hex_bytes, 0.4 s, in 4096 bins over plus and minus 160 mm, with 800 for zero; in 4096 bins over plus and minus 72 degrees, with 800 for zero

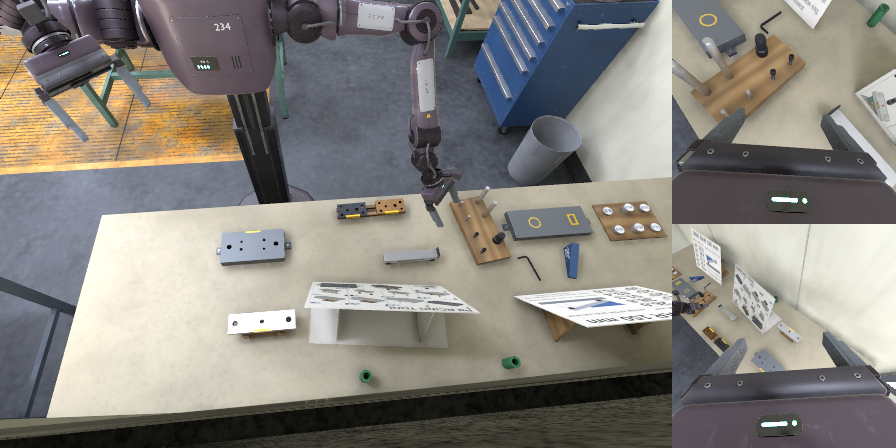R -387 444 453, 54 65 -52, -65 -7 -76, 110. L 388 962 571, 51 75 -42, -60 -4 -80, 110. Base. Camera 1922, 1 88 48, 100 -2 0

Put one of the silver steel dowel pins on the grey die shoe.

80080080080080080000079C4228339148D0739000800800800
